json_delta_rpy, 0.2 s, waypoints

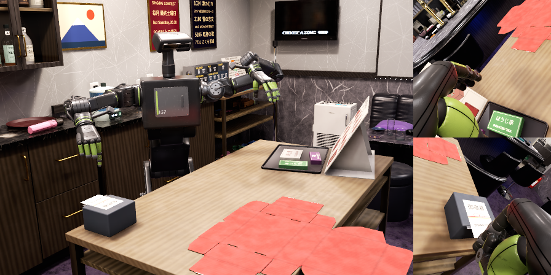R 703 -314 158, 18 12 -98, 96 19 20, 0, tips 21 44 81, 17 48 125, 6 43 74, -10 40 66, -23 39 60. L 391 367 280, 23 3 -97, -93 -30 -22, 96, tips 15 12 123, 21 -106 124, 4 -106 125, -13 -107 122, -27 -103 103. Base. Camera 2136 -193 592, -95 17 -25, 18 98 -3

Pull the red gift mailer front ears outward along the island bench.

{"right": {"position": {"x": 0.8, "y": 0.5, "z": -0.5}, "rotation": {"roll": -0.1, "pitch": 0.1, "yaw": 0.0}, "thumb": {"thumb_x": -0.2, "thumb_y": 0.1, "thumb_z": -0.3}, "index": {"index_x": 0.3, "index_y": 0.4, "index_z": -0.2}, "middle": {"middle_x": 0.0, "middle_y": 0.0, "middle_z": -0.1}, "ring": {"ring_x": -0.1, "ring_y": 0.2, "ring_z": 0.3}, "little": {"little_x": 0.0, "little_y": 0.0, "little_z": -0.1}}, "left": {"position": {"x": 1.0, "y": 0.3, "z": -0.3}, "rotation": {"roll": -0.1, "pitch": 0.0, "yaw": 0.0}, "thumb": {"thumb_x": -0.1, "thumb_y": 0.2, "thumb_z": -0.1}, "index": {"index_x": -0.1, "index_y": -0.3, "index_z": 0.8}, "middle": {"middle_x": 0.1, "middle_y": 0.1, "middle_z": -0.5}, "ring": {"ring_x": 0.1, "ring_y": 0.2, "ring_z": 0.1}, "little": {"little_x": -0.2, "little_y": -1.0, "little_z": -0.4}}, "base": {"forward": 18.6, "left": -36.4, "turn_left": 3.6}}
